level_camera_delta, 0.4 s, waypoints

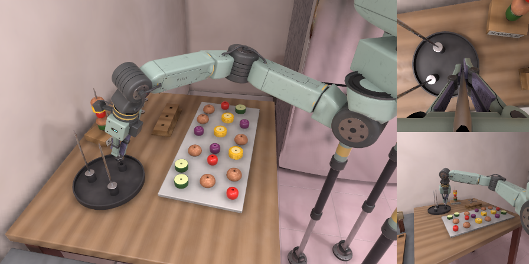R -241 528 595, -35 93 13, 35 0 94, 3. Base. Camera 613, -1 62 78, 100 2 0

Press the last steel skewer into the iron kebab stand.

R500511499500499500497 B500500500
